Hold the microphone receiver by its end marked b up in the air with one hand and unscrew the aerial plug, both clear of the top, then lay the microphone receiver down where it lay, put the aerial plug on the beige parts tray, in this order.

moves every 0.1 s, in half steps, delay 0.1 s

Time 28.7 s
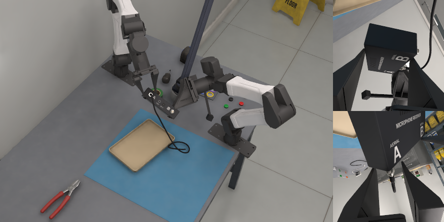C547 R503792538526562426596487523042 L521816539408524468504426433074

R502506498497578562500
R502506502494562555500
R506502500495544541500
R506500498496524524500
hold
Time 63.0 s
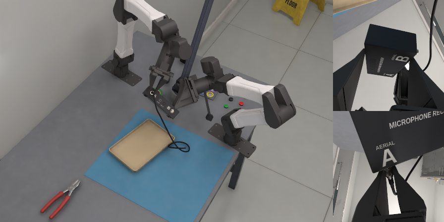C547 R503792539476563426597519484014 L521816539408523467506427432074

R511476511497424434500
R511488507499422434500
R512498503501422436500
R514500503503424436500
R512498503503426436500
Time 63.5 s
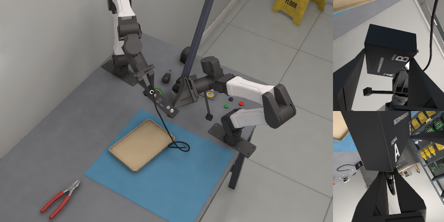C547 R505792540555556438583468546014 L521815539408523468505427432074

R510494501501438444500
R508488497500454456500
R506484496498472474500
hold
hold
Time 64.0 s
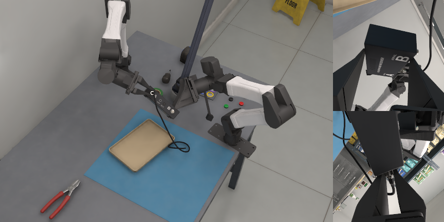C547 R507793540593527474538442572014 L521815538409522466507426433074

hold
R500488500499516512528
R496488500498536530500
R490478497494560547500
R490474495492570553500
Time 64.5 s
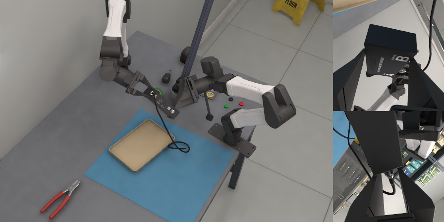C547 R506792539587535464550447569039 L521815538409522466507427432074

R489476493494576555500
R490488495496578554500
R495496492499578556500
R499500492497576558500
R503502492495576561500
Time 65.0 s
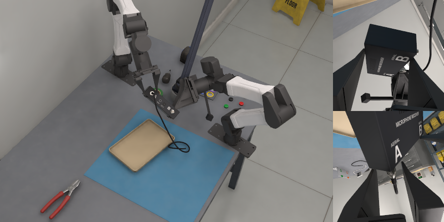C547 R504790538525564427597487522042 L521815538409523466507427432074

R504504500493570561500
R504502502492556551500
R504502502493540539500
R504500498496522522500
hold
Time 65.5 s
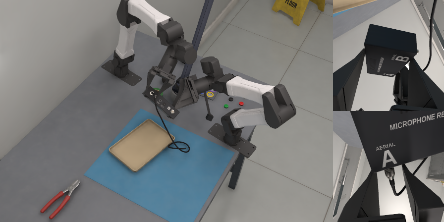C547 R503792538457557430590531470042 L521815538409523466507427432074

hold
hold
R508500497498500500467
R506500502500498500500
R502492504501484486500
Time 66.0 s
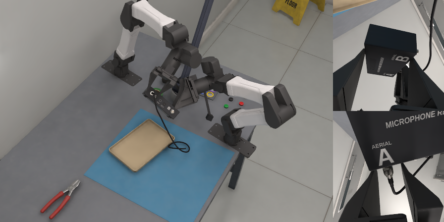C547 R504792538452556432588535467028 L521815538409523466507427432074

R498482506501466466500
R507478509502444448500
R509472509499432440500
R511474507499424436500
R511478507499422434490
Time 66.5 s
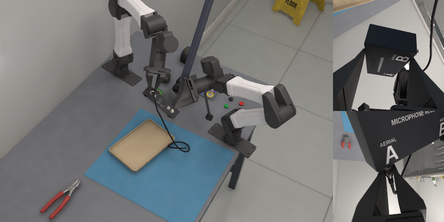C547 R504791538500566425600504503014 L521815539408522467507427432074

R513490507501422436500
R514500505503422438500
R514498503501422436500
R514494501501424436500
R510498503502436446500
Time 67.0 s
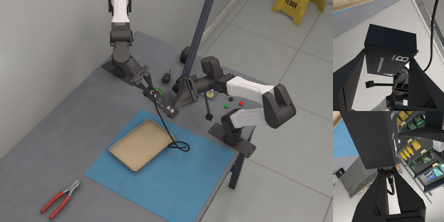C547 R506790538575546452566456560014 L521815539408522467507427432074

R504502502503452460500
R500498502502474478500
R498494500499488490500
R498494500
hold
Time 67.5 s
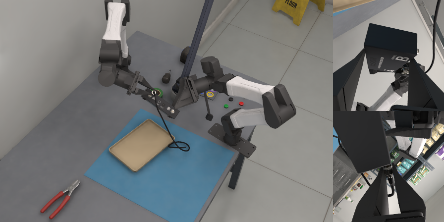C547 R507791539594526476535443574014 L521815539408522467507427432074

hold
R487492487502506504500 L494464496511492517500
R474480474501516510500 L494456496514492519500
R452462472496528520500
R430452480490538529500
